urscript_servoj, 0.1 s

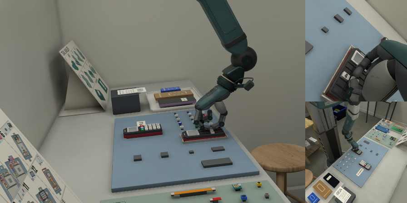R joints -6 94 112 -63 3, 386 54 833, 0 3 -100, 100 8 0, 1, tips 18 34 107, 19 55 108, 7 45 63. Torso joints 951. Camera 462 1191 1249, 8 -96 -26, -99 -5 -9
servoj([-0.1134, 1.6339, 1.9584, -1.0995, 0.0458])
rq_move(253)
set_thumb([0.018, 0.034, 0.107])
set_index([0.019, 0.055, 0.108])
set_middle([0.007, 0.045, 0.063])
set_torso([0.951])

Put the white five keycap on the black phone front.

servoj([-0.1152, 1.6414, 1.9501, -1.0997, 0.0515])
rq_move(255)
set_thumb([0.018, 0.040, 0.104])
set_index([0.020, 0.050, 0.105])
